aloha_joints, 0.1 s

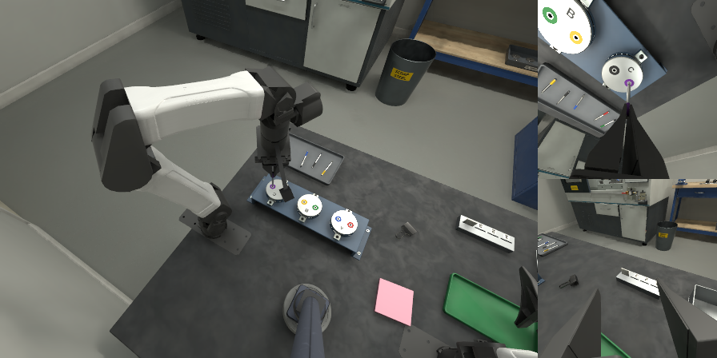R joints -65 3 143 61 18 54, 283 -368 128, 80 53 -27, 58 -80 14, 75. L joints 30 -22 122 73 104 63, 220 211 116, 21 15 -97, -56 83 0, 4. Camera -99 36 633, 48 28 -83, 51 -86 0
[0.519, -0.377, 2.128, 1.275, 1.809, 1.095, 0.05, -1.131, 0.060, 2.493, 1.056, 0.308, 0.939, 1.00]

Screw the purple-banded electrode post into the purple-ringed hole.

[0.516, -0.406, 2.150, 1.195, 1.741, 0.675, 0.00, -1.131, 0.060, 2.493, 1.056, 0.308, 0.939, 1.00]
